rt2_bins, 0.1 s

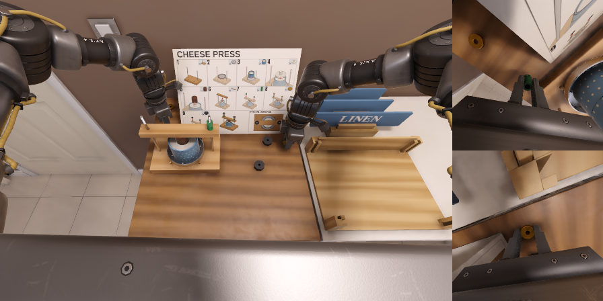R 541 -220 14, 0 -1 -100, -100 9 0, 27. L 598 241 50, 0 0 -100, -87 -50 0, 16. Base. Camera 119 2 640, 52 1 -85, 2 -100 0

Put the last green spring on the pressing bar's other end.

0 128 128 128 128 128 128 213 124 128 146 128 128 128 234 128 128 128
